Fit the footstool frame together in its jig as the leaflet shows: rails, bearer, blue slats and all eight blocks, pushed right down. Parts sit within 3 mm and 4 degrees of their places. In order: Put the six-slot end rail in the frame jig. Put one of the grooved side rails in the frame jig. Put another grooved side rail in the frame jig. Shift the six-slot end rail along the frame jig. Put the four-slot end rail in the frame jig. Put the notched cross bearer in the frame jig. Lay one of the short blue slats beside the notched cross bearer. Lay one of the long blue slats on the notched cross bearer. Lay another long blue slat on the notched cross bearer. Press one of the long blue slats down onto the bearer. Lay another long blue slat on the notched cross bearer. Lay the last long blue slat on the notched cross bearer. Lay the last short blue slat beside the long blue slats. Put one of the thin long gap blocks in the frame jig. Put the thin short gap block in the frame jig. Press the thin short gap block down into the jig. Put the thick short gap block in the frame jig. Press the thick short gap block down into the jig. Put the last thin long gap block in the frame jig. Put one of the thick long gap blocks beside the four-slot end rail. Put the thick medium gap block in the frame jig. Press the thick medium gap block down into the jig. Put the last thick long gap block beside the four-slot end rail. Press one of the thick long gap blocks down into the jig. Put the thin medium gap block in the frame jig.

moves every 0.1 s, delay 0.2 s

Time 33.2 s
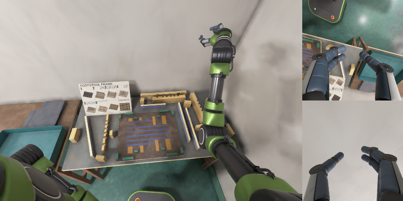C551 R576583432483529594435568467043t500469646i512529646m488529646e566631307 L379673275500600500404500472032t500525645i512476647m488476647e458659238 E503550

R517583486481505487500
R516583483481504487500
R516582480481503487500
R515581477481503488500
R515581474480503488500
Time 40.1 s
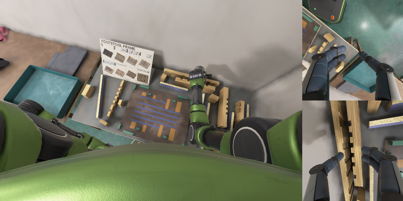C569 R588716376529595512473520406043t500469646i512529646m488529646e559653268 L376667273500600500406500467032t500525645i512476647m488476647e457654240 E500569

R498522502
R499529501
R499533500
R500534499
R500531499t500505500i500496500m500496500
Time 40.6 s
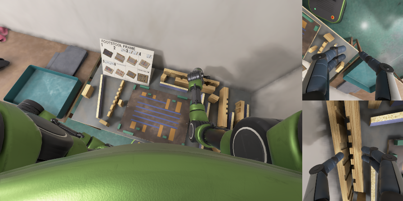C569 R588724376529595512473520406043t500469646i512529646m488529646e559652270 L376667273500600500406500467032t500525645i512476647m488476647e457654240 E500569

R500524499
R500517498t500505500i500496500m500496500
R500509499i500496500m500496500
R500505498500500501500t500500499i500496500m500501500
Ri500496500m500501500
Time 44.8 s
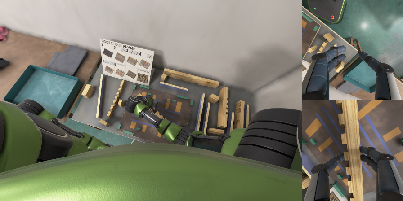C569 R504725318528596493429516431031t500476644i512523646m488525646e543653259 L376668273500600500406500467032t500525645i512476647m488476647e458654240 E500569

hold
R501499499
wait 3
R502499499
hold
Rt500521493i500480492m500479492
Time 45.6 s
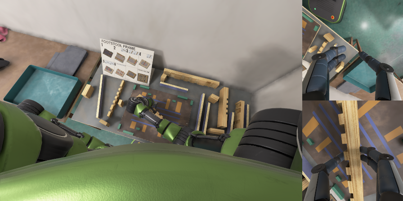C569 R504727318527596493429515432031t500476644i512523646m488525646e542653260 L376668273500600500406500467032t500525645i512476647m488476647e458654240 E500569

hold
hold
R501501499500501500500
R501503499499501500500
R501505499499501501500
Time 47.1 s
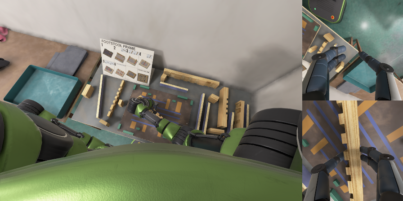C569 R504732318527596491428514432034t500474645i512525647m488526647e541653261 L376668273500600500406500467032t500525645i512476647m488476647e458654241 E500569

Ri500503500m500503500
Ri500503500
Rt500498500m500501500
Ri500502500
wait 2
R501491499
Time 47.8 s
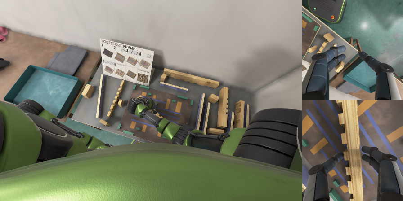C569 R504732318527596491428514432044t500469645i512530647m488530647e541653261 L376668273500600500406500467032t500525645i512476647m488476647e458654240 E500569

R502481500
R506465504501499500500
R512454510501498500500
R527457523503495501500
R542468537504492501500
R554481547506489501500
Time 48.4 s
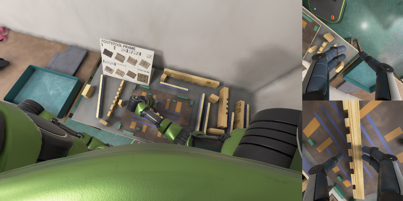C569 R505726318526596492428514432044t500469645i512530647m488530647e544653259 L376668273500600500406500467032t500525645i512476647m488476647e458654240 E500569

R559490552506487501500
R561495554507487501500
R561498555507487501500
R561499555507487501500
R561499554507487502500
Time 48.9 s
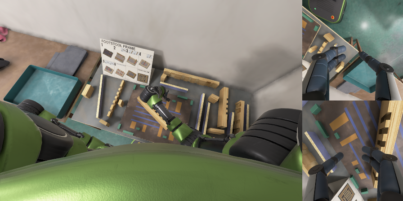C569 R524715337524597501438516423044t500469645i512530647m488530647e552654255 L376667273500600500406500467032t500525645i512476647m488476647e457654240 E500569

R561500554507487502500
R561500555508487502500
R561500555508486502500
R561499555507486503500
R561501555507487503500
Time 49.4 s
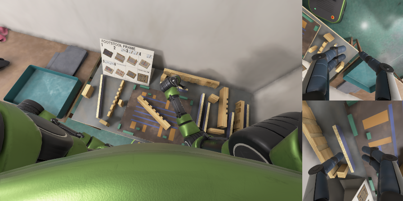C569 R547716360520597512452521415044t500469645i512530647m488530647e555654256 L376667273500600500406500467032t500525645i512476647m488476647e457654240 E500569

R561502555507487503500
R559506553507488503500
R555510549506488503500
R543514538505491503500
R530515525
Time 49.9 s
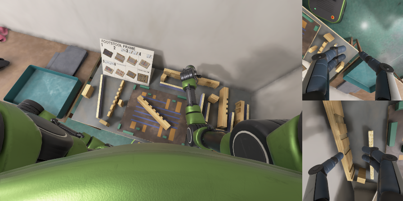C569 R570717382513597523467526409044t500469645i512530647m488530647e557653268 L376667273500600500406500467032t500525645i512476647m488476647e457654240 E500569

R516512513
hold
hold
hold
hold
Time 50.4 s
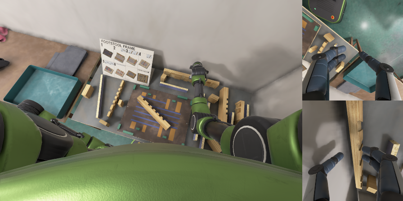C569 R582722393508596527473529408044t500469645i512530647m488530647e561650279 L376667272500600500406500467032t500525645i512476647m488476647e457654240 E500569

R500499499
R500501499
R500505499
R500513499501499500500
R500523499
R500531499
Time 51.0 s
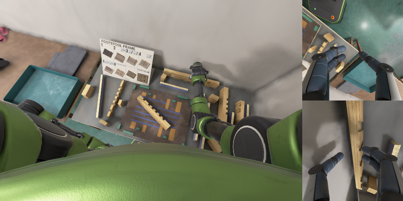C569 R582722393508596528473529408044t500469645i512530647m488530647e561650279 L376667272500600500406500467032t500525645i512476647m488476647e457654240 E500569

R500535499
R500532499t500504500i500495500m500495500
R499525499
R499517499t500504500i500495500m500495500
Rt500504500i500495500m500495500
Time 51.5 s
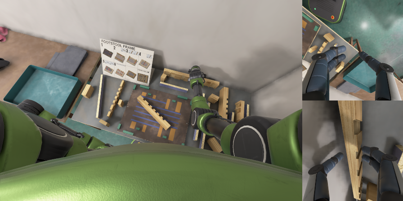C569 R582734393508596529474530408043t500469645i512530647m488529647e562648284 L376667272500600500406500467032t500525645i512476647m488476647e457654240 E500569

Rt500504500i500495500m500495500
Rt500504500i500495500m500495500
Rt500499500i500495500m500499500
Rt500504499i500497499m500497499
Rt500514496i500490497m500490497
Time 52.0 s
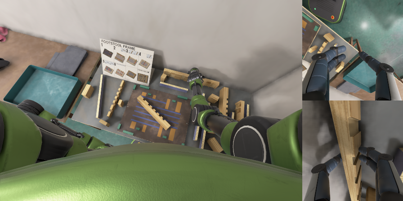C569 R582738393508595529474530408030t500475645i512522647m488522647e562646287 L376667272500600500406500467032t500525645i512476647m488476647e457654240 E500569

Rt500523491i500484494m500483494
Rt500523490i500482493m500482493
Rt500523491i500480493m500480493
Rt500521492
hold
hold
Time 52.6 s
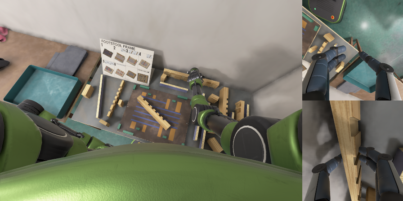C569 R582738393508596528474529408026t500478644i512521646m488521646e562646287 L376667272500600500406500467032t500525645i512476647m488476647e457654240 E500569

R501493499
R501486499
R501470499
R500454499
R499438498
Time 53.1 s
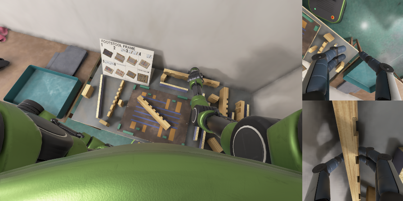C569 R582737393508596528474529408025t500479644i512521646m488521646e562647286 L376667272500600500406500467032t500525645i512476647m488476647e457654240 E500569

R497427494500500500500
R487433479499500500500
R476446461497500500500
R464465445496500501500
R458477437496500501500
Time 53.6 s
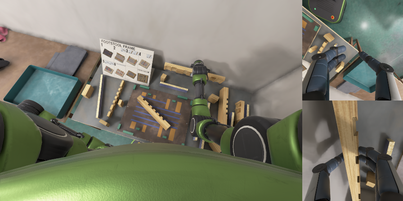C569 R580713390508596528474529408025t500479644i512521647m488521646e561651275 L376667272500600500406500467032t500525645i512476647m488476647e457654240 E500569

R452486436495500501500
R448491438494500501500
R442495443494500501500
R437498450493500501500
R431500462493500501500
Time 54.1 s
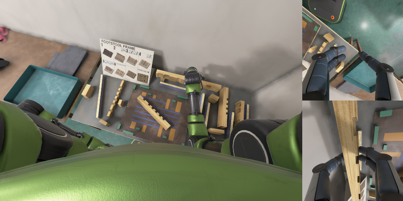C569 R563705366507597522474523406025t500479644i512521647m488521646e557655253 L376667273500600500406500467032t500525645i512476647m488476647e457654240 E500569

R426502475492501501500
R424508493492501502500
R428516506492501502500
R446534511494500501500
R467548509
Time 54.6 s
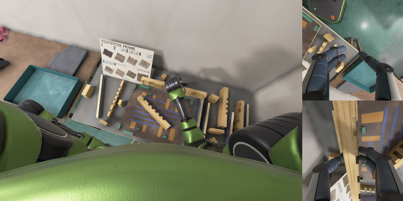C569 R535707355506599512473513405025t500479644i512521647m488521646e557655248 L376667273500600500406500467032t500525645i512476647m488476647e457654241 E500569

R486549504
R496539500
R500523499
hold
hold
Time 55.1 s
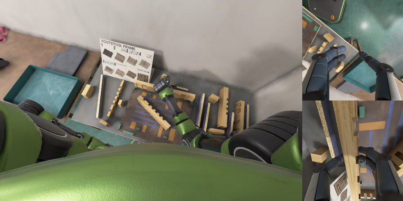C569 R524723357506600508473509404025t500479644i512521647m488521646e552654258 L376667272500600500406500467032t500525645i512476647m488476647e458654240 E500569

hold
hold
hold
hold
R501501500492500503500
R501504501485501505500
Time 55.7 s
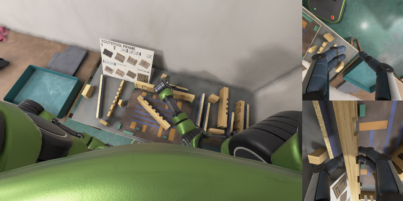C569 R524725357505600508473509404025t500479644i512521647m488521646e552654259 L376667273500600500406500467032t500525645i512476647m488476647e458654240 E500569

R501507501485501504500
R500509501i500480492
R501507499496500501500
R500503499
R498499499
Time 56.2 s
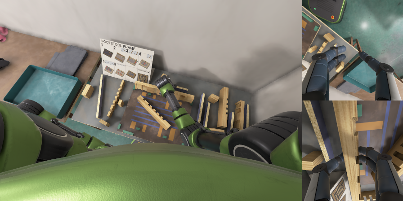C569 R524728357502600494472495404025t500479644i512520647m488520646e550653265 L376667273500600500406500467032t500525645i512476647m488476647e457654240 E500569

R496498500
R496499500
R498501500501500501500
R500503500501500502500
R501503500501500503500
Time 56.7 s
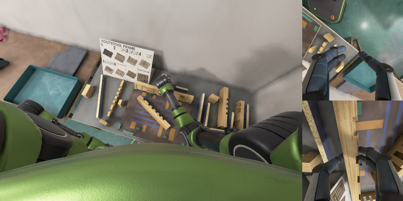C569 R523729357501600493472494404025t500479644i512520647m488520646e550653267 L376667272500600500406500467032t500525645i512476647m488476647e457654240 E500569

R501502500
R501500500
R501498502
R501498502501500500500
R501498500505500499500
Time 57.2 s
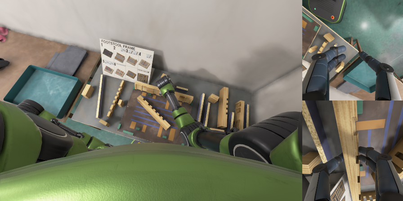C569 R523731357499600494473494404025t500479644i512520647m488520646e550653266 L376667273500600500406500467032t500525645i512476647m488476647e457654240 E500569

R500499497510500498500
R499500493513500497500
R498502491514500496500
R499504493511500497500t500519493m500480492
R500507496
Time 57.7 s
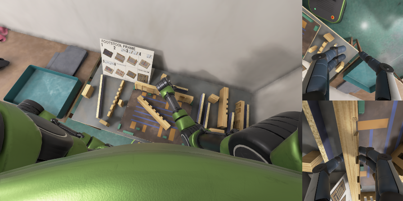C569 R524731357500600499473499404025t500479644i512521647m488521646e551653263 L376667272500600500406500467032t500525645i512476647m488476647e458654240 E500569

R500508498
R500509499
R500506499
hold
hold
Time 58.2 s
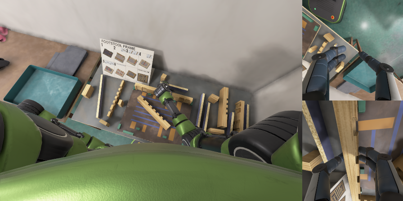C569 R523734356503599510473511404025t500479644i512520646m488520646e552654259 L376667273500600500406500467032t500525645i512476647m488476647e457654240 E500569

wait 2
R501502499t500510497i500490496m500490496
Rt500499500i500499500m500499500
Rt500498500i500501500m500501500
Rt500497500i500502500m500503500
Ri500503500
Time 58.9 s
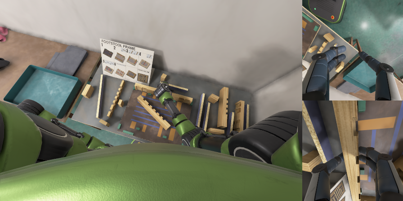C569 R523735356503599511473511404025t500478644i512521646m488521646e552654260 L376668273500600500406500467032t500525645i512476647m488476647e458654240 E500569

Ri500502500
R501499499t500501500
Rt500500501i500502500m500502500
Rt500499501
Rt500498501
hold
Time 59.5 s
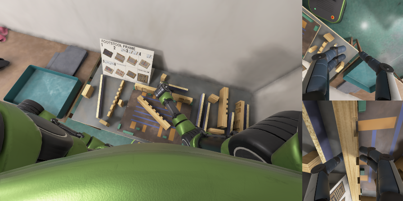C569 R524735356503599511473511404032t500475645i512525647m488525646e552654259 L376667273500600500406500467032t500525645i512476647m488476647e457654240 E500569

hold
R500491499t500499500
R501481499t500496500i500503500m500503500
R501463499
R506449496500502500500t500496500i500504500m500504500
R522449488500508500500m500503500
R542460476499514500500
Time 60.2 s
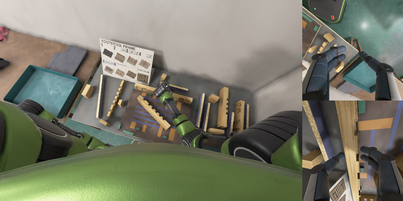C569 R524732356503599511473511404038t500472645i512527647m488527647e553654258 L376667273500600500406500467032t500525645i512476647m488476647e457654240 E500569

R559476468498519500500t500499500
R567486463498522501500
R570493462498523501500
R570497462498524500500
R570499462498524500500
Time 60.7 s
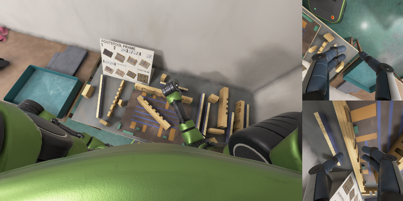C569 R539716348504600509456510411045t500469645i512530647m488530647e558655246 L376667273500600500406500467032t500525645i512476647m488476647e457654240 E500569

R570500462499524500500
R571500461499524500500
R571501461499524500500
R571500461499524500500
R571501461499524501500
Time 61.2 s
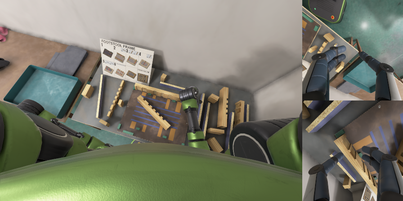C569 R567715334504600505430507429045t500469645i512530647m488530647e558653233 L376667273500600500406500467032t500525645i512476647m488476647e457654240 E500569

R571500462499524501500
R571501461499524501500
R571500462499524500500
R571500462499524500500
R572500462499524500500
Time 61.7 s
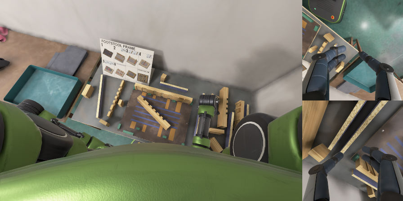C569 R595715319503600503411504455045t500468645i512530647m488530647e550652229 L376667273500600500406500467032t500525645i512476647m488476647e457654241 E500569

R572501461499523500500
R572501461499523501500
R572501461499524501500
R572501461499524501500
R571503462499524500500
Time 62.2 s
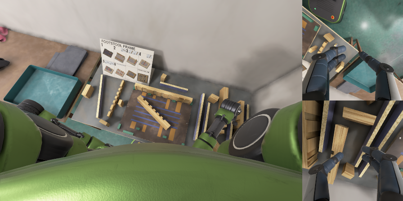C569 R623715305502600501401502486045t500469645i512530647m488530647e547654238 L376667273500600500406500467032t500525645i512476647m488476647e457654241 E500569

R569507463499523500500
R564511465499521501500
R549515472499516501500
R533516481499511500500
R517512490
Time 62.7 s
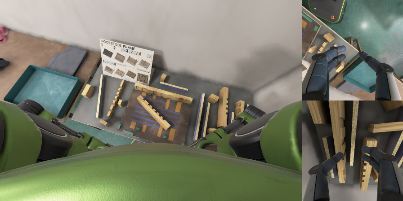C569 R650717291500600501402500518045t500468645i512530647m488530647e559655250 L376667273500600500406500467032t500525645i512476647m488476647e457654240 E500569

hold
R502502498500501499500
hold
hold
hold
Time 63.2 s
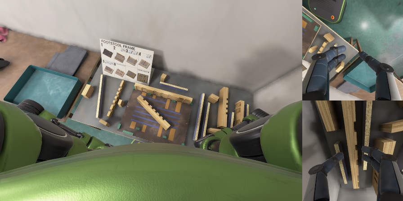C569 R659722286500600500404500527045t500468645i512530647m488530647e565654253 L376667273500600500406500467032t500525645i512476647m488476647e457654240 E500569

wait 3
R499499499
hold
hold
R499503500
R499508500
R498517500
R499524499
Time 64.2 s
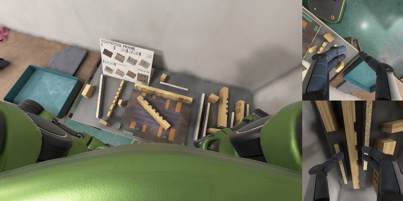C569 R659722286500600500404500527045t500468645i512530647m488530647e565654253 L376667273500600500406500467032t500525645i512476647m488476647e457654240 E500569

R499530499
R499531499t500504500i500496500m500496500
R499526499t500505500i500495500m500495500
R500519499t500505500i500495500m500495500
Rt500505500i500495500m500495500
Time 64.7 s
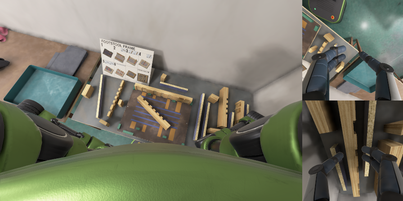C569 R658730286500600500404500527045t500469645i512530647m488530647e567654254 L376667273500600500406500467032t500525645i512476647m488476647e457654240 E500569

R500505499t500505500i500495500m500495500
Rt500505500i500495500m500495500
Rt500499500i500495500m500495500
Rt500499500i500495500m500495500
Rt500505499i500497499m500497499
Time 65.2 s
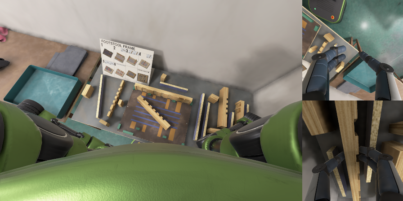C569 R659736286500600500404500527029t500476646i512522647m488522647e568654254 L376667273500600500406500467032t500525645i512476647m488476647e457654240 E500569

Rt500516495i500491497m500492497
Rt500524490i500485494m500485494
Rt500525489i500482493m500483493
Ri500481493m500482493
hold
